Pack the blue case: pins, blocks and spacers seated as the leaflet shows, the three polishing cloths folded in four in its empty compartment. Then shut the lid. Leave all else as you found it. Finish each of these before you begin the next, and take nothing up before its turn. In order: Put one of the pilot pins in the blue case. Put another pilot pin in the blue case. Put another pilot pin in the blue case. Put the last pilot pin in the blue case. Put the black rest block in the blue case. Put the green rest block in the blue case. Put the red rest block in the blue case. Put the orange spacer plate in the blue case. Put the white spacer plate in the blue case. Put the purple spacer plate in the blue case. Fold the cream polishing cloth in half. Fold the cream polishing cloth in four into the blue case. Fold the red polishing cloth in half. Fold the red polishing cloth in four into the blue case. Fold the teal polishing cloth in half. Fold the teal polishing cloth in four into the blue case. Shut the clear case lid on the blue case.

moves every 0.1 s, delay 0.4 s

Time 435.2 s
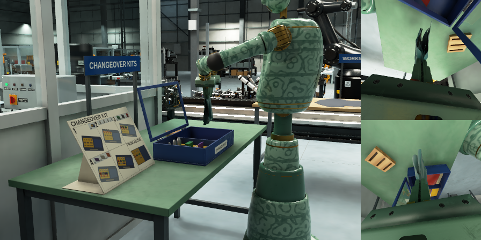C510 R541565809489592461596499473002e602495872 L535565790511591539404500527003e540510696

R485500469500503501500e480497476 L484501469500503501500
R485500469500502501500 L484501470
R485501469500502502500 L484501470500502501500
R486502469501502502500 L485502469500502502500
R486502468501502503500 L485502469501502502500
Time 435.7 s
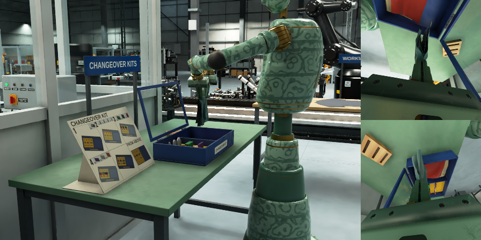C510 R533564793485591462593500464002e591495861 L525564774514591538407499536003e541509684

R486502469501502503500 L485503469501502502500
R488502473501501503500 L487503473501501502500
R491502478501501503500 L489502478501501502500
R493502484 L493501484500501502500
R495501489 L496501489
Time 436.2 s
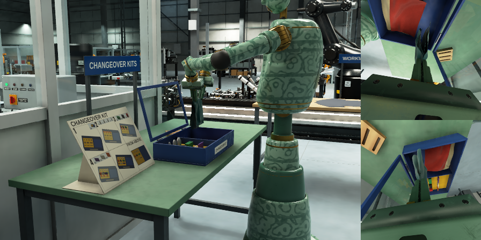C510 R525565776482591464592502460002e582496846 L516565757513591538408497540003e544508673

R498500495500500501500 L498500494500500501500
hold
hold
R500499500
hold
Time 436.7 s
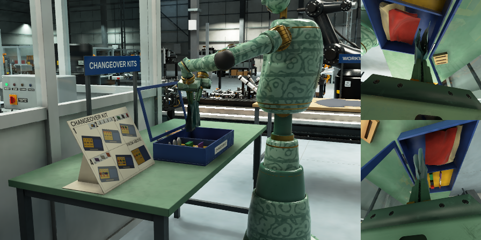C510 R520566765478591465591506459002e578498836 L511566747511591539409493541003e547508666

hold
hold
hold
hold
hold
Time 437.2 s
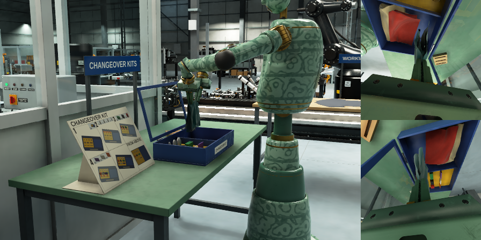C510 R519566764478591465591506459002e578498835 L511566746511591539409493541003e547508665

hold
R501503501 L501503501
R502506502501500501500 L501506501501500501500
R502510502 L502509502501500502500
R502512502501500502500 L502512503501500502500
R501516503502500504500 L501516504502501504500e503506500
R499519505503501506500 L499519504503501506500
R496520505504501509500 L496520504504500509500
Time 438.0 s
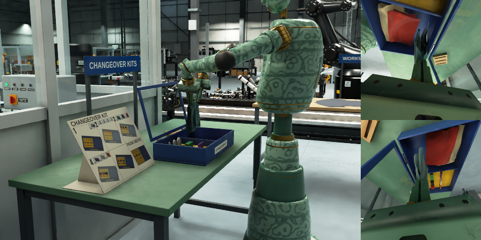C510 R520568765477591466591507459002e578498835 L511568746510591540409492541003e547509665

R492519505505500511500 L493519505505500510500
R490518505505500511500e501508495 L490518505505500512500
R490519505505500512500e501509494 L489519505505500513500
R492518504505500513500 L491519504506499513500
R496517502505500512500 L495518501506499512500
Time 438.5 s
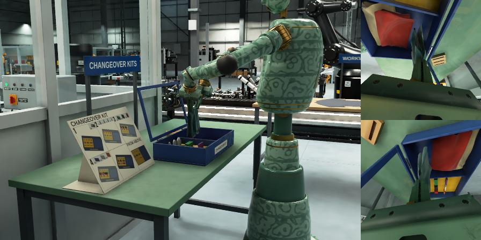C510 R518578767467590471589519459002e579503835 L510578748501590544411480541002e549513665

R505512497504500509500 L505512497504500509500
R515507493 L514507493
R520504492 L520504491
R521504492499500498500 L521504490500500498500
R520504491499500497500 L521504491499500497500
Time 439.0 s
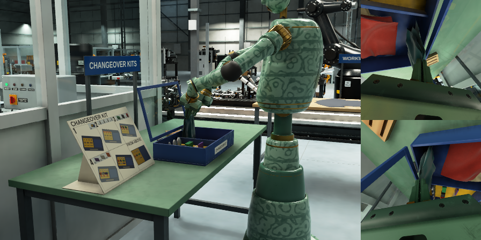C510 R514588769449583479583541462002e581509832 L506588750482583553417459538002e554520664

R520505491499500496500 L520505491498500496500
R520507491498500496500 L520506491498500496500
R520508491498500495500 L520508491498500495500
R519509491498500494500e500503497 L520510492498500494500
R519511492498500494500e500503497 L519511492497500494500
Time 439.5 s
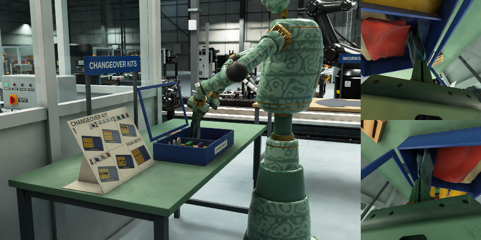C510 R525590764450584478583541462002e583513834 L516590746483583553417459538002e559521657

R518513493497500494500 L517512492497500494500
R517514493497500493500 L517514492497500493500
R516515493497500493500 L517515492497500493500
R515516493497500493500 L515515493497500493500
R513514494497500494500 L512514495497500494500
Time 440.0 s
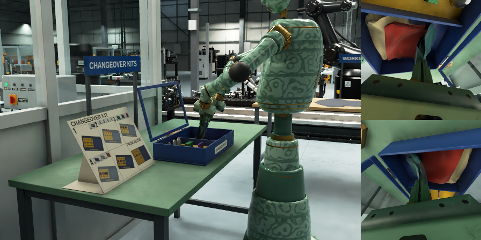C510 R535596759458587475587531461002e583516833 L526595741491587549413469539002e562521654

R510511496497500495500 L510512496497501495500
R508509497498500496500 L508509496498501496500
R506506498499500497500 L506506497499500497500
R503503498 L503503498499500498500
hold
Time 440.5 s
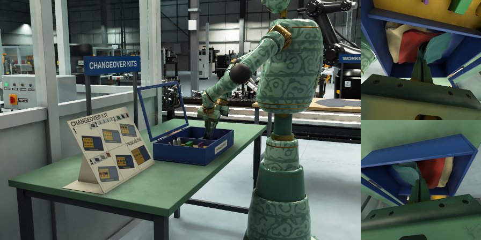C510 R542604756468590470590518459002e585520831 L534603738502590544410482540002e562523654

hold
hold
hold
R503502500499500499500 L503502499499500499500
R505506499498500497500 L506506498499499497500
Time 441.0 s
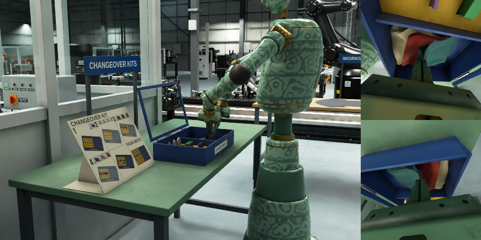C510 R544606755472591469590514459002e586522830 L536606737505590543410486541002e562524655

R508510497498500495500 L509510497498499495500
R510512495498500494500 L510513496497500494500
R511514495497500494500 L511514495497500494500
R510514496497500494500 L511513495497500495500
R509511497498500496500 L509511496498500496500
R506507497499501498500 L505508497
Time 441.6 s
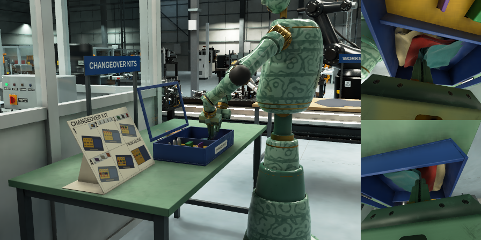C510 R547609754477591466591508459002e586523829 L538609736510591541409492541002e562524656

R503504499 L503504499499500499500
R501501500
L500500500
hold
hold
